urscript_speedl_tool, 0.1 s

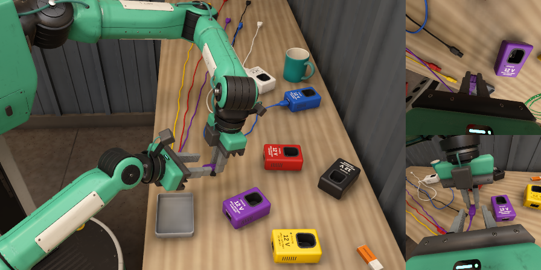R -8 672 632, 75 46 48, 54 0 -84, 40. L 34 704 662, -18 98 -8, 41 0 -91, 15. Camera 795, 0 68 74, 100 0 0

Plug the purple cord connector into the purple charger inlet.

speedl(in_tool([0.000, 0.000, 0.000, 0.00, 0.00, 0.00]), a=5) # right
rq_move(162) # right
speedl(in_tool([0.007, 0.017, -0.009, -0.07, -0.03, -0.32]), a=5) # left
rq_move(254) # left
